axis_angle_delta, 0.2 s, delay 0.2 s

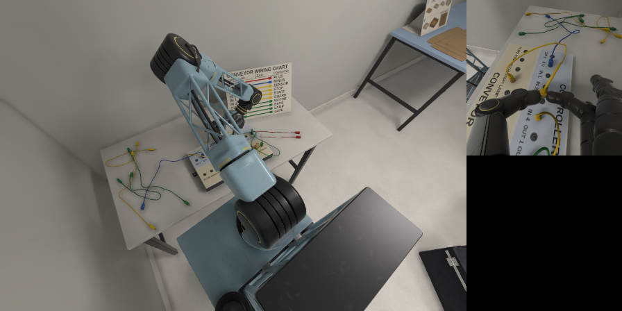R 542 -170 118, -6 73 -68, 100 7 -1, 7, tips 0 -17 157, 30 95 176, 0 13 160, -30 94 176. Base. Head -37 58. Camera -4 162 971, 43 -32 -85, -60 -80 0

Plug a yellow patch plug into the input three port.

position: 0.0 -0.2 -2.6; rotation: -0.66 -0.64 -0.40 0.4; gripper: 0.0; thumb: 0.0 1.3 -0.8; index: 0.0 0.0 0.0; middle: 0.0 -2.0 -1.2; ring: 0.0 0.1 0.0
base: 0.0 0.0 0.0
